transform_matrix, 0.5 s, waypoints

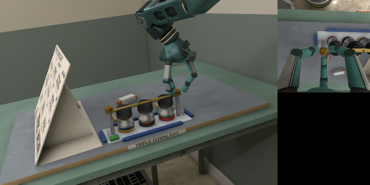R 531 161 939, 0 2 -100, 32 95 2, 33, tips 0 -25 152, 21 12 152, -21 12 152. Base. Camera -171 391 1219, 92 -14 -36, -19 -97 -11
matrix: -0.946 0.324 0.005 0.531 0.324 0.946 0.023 0.161 0.003 0.024 -1.000 0.939; gripper: 0.033; thumb: 0.000 -0.025 0.152; index: 0.021 0.012 0.152; middle: -0.021 0.012 0.152
base: 0.000 0.000 0.000

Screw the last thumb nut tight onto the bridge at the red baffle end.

matrix: -0.883 -0.469 0.001 0.530 -0.469 0.883 0.004 0.161 -0.003 0.003 -1.000 0.938; thumb: 0.000 -0.024 0.152
base: 0.001 0.000 0.000
